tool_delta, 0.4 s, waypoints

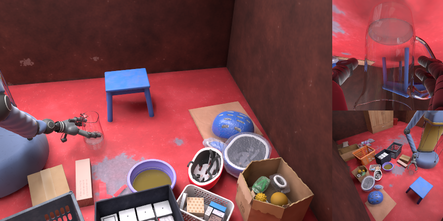R -436 1160 1309, 60 56 56, -68 0 73, 127, tips 0 -75 177, 15 74 178, -15 74 178. Camera 1293, -1 62 79, 100 1 0

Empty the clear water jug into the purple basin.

R501500513500501500500t500500500i500500500m500500500
